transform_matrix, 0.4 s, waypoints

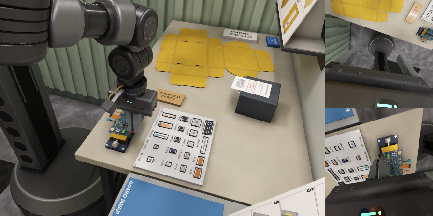R 478 -255 50, -1 0 -100, -100 8 1, 5. L 362 136 309, 0 0 -100, 0 -100 0, 110. Base. Camera 637 -710 530, -14 75 -65, 98 21 4
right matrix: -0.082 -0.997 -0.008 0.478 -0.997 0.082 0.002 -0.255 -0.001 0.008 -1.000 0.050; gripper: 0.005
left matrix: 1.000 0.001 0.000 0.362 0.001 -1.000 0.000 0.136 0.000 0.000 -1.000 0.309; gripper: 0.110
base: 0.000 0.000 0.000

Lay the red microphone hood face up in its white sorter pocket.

right matrix: -0.081 -0.997 0.000 0.539 -0.997 0.081 0.001 -0.270 -0.001 0.000 -1.000 0.034; gripper: 0.000
left matrix: 1.000 0.001 0.000 0.362 0.001 -1.000 0.000 0.136 0.000 0.000 -1.000 0.308
base: 0.000 0.000 0.001
